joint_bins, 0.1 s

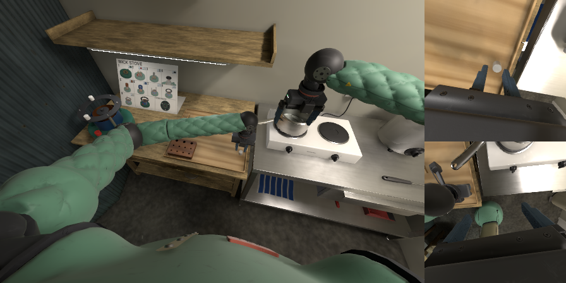R joints 71 61 -71 130 -95 98 -113, 586 -261 1124, 0 0 -100, 0 -100 0, 110. L joints 55 19 -81 102 57 -93 71, 630 -106 852, -1 0 -100, -14 -99 0, 33. Torso joints 805. Base. Camera 138 1 1556, 60 6 -80, 9 -100 0

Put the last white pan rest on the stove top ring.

128 128 128 128 128 128 128 255 128 128 128 128 128 128 128 76 128 128 128 128
